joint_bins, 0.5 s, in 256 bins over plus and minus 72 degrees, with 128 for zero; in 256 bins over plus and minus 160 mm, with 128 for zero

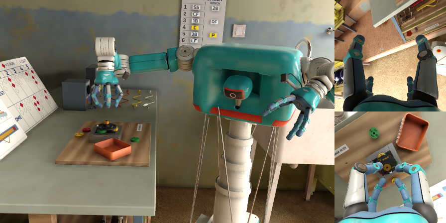R joints 47 69 -22 101 85 -101 76, 476 -383 149, 14 15 -98, 76 -65 1, 40, tips 0 -30 122, 23 0 121, 0 23 121, -23 0 121. L joints 27 47 0 144 -112 92 -65, 392 213 183, 53 -50 -68, -62 -78 9, 126, tips 0 73 123, 73 0 123, 0 -73 123, -73 0 123. Torso joints 382. Base. Camera 1251 310 431, -84 -47 -28, -50 86 5

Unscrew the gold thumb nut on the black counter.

145 129 102 121 129 124 143 88 128 122 131 144 128 134 128 144 134 112 128 134 128 128 128 128 128 128 128 255 128 128 128 128 128 128 128 128 128 128 128 128 129 128 128 128
